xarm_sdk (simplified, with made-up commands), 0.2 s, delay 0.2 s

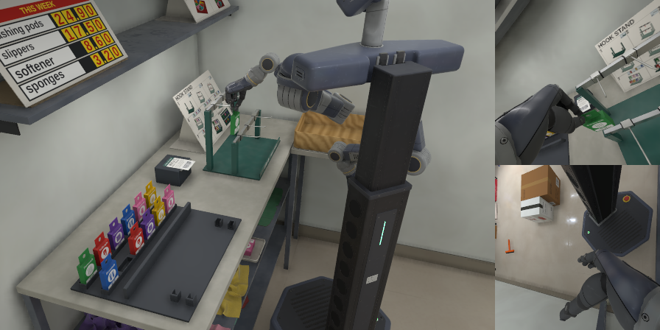R 147 -229 -22, -10 -90 -43, -49 42 -76, 96, tips 15 -12 123, 21 106 124, 4 106 125, -13 107 122, -28 104 102. L 445 280 313, 6 10 -99, -55 -83 -12, 0, tips 16 -40 125, 17 -52 126, 6 -45 63, -10 -43 56, -22 -42 51. Base. Camera -965 815 944, 79 -33 -51, -38 -92 1
right.set_servo_cartesian([146.9, -229.2, -21.9, -119.6, -29.1, -171.0])
right.set_gripper_position(850)
right.move_thumb(14.9, -12.0, 123.1)
right.move_index(21.1, 105.7, 124.2)
right.move_middle(4.0, 106.3, 125.3)
right.move_ring(-12.5, 106.7, 121.6)
right.move_little(-28.1, 104.4, 102.2)
left.set_servo_cartesian([445.0, 280.4, 312.7, -173.3, 0.1, -33.5])
left.set_gripper_position(0)
left.move_thumb(15.7, -39.7, 124.8)
left.move_index(17.2, -51.7, 125.8)
left.move_middle(6.3, -45.4, 63.0)
left.move_ring(-10.1, -42.7, 55.6)
left.move_little(-22.2, -42.1, 50.9)
base.move(0.0, 0.0, 0.0)

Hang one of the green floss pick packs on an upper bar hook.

right.set_servo_cartesian([146.9, -229.1, -21.9, -119.5, -29.1, -171.1])
left.set_servo_cartesian([488.6, 250.9, 310.6, -173.5, -0.3, -33.8])
left.move_thumb(17.9, -50.1, 121.6)
left.move_index(17.2, -43.7, 122.8)
left.move_middle(6.2, -44.6, 63.7)
left.move_ring(-10.2, -42.9, 55.5)
left.move_little(-21.6, -41.7, 50.9)
base.move(0.1, 0.0, 0.0)
